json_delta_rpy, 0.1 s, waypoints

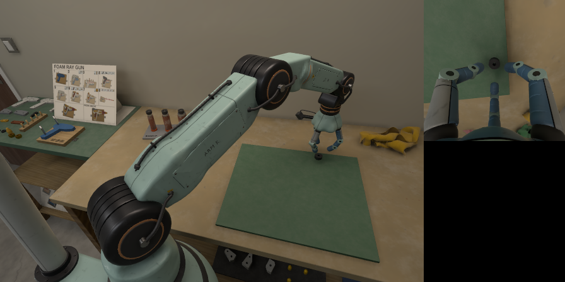R 543 -382 72, 0 -1 -100, 78 -63 1, 42, tips 0 -29 146, 25 14 146, -25 15 147. Base. Camera -204 -253 664, 73 29 -62, 30 -95 -9

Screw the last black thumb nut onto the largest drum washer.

{"arm": {"position": {"x": 0.6, "y": -0.5, "z": -32.9}, "rotation": {"roll": 0.0, "pitch": 0.1, "yaw": -0.2}, "thumb": {"thumb_x": 0.0, "thumb_y": -0.1, "thumb_z": 0.3}, "index": {"index_x": 0.5, "index_y": 0.5, "index_z": 0.3}, "middle": {"middle_x": -0.3, "middle_y": 0.0, "middle_z": 0.5}}, "base": {"forward": -0.1, "left": -0.2, "turn_left": 0.0}}
